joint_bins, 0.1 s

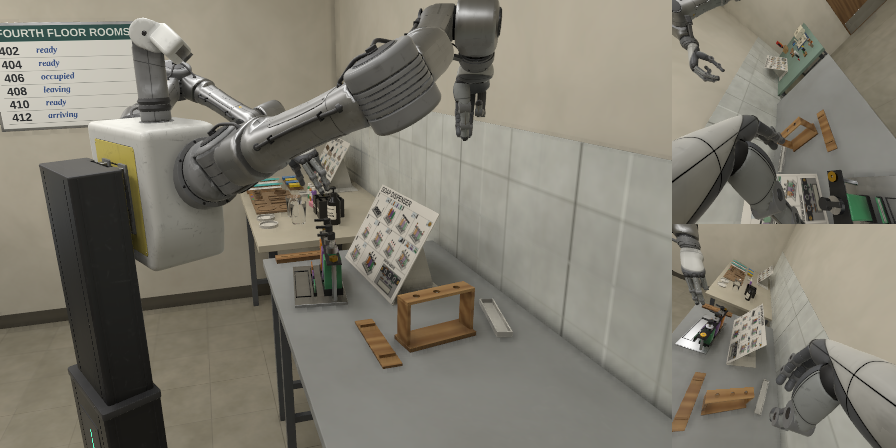R joints 119 105 -93 113 119 -68 -3, 531 -415 1400, -1 0 -100, 82 58 -1, 32, tips 15 26 134, 26 74 135, 7 75 136, -11 44 71. L joints 102 72 -99 138 83 -26 -9, 516 85 1211, 32 -8 -94, 10 99 -6, 104, tips 9 10 133, 25 -113 135, 7 -112 135, -11 -44 71. Torso joints 861. Base. Camera -397 -1075 1550, 62 72 -30, 75 -66 -3

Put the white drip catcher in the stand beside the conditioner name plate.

128 128 128 128 128 128 128 79 128 128 128 128 128 128 128 128 128 128 128 128 128 128 128 128 129 128 127 255 128 128 128 128 128 128 128 128 128 128 128 128 128 125 113 128
